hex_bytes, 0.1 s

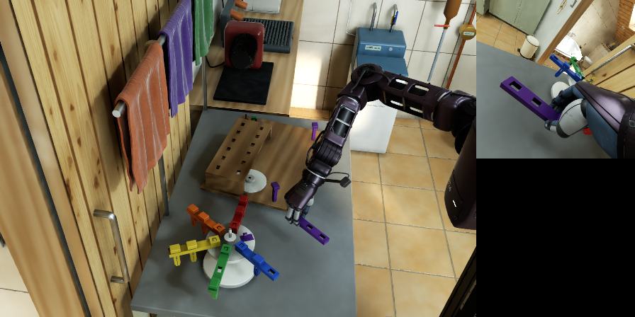R 186 976 895, 0 100 0, -74 0 -67, 16, tips 12 24 104, 20 53 105, 4 53 105, -8 35 48, -18 34 44. Base. Camera 1093, 1 65 76, 100 -2 0

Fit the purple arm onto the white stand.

800800800800800800FAE8008008008008008008008008007F480B7F77FD80C7F37FF7FF807
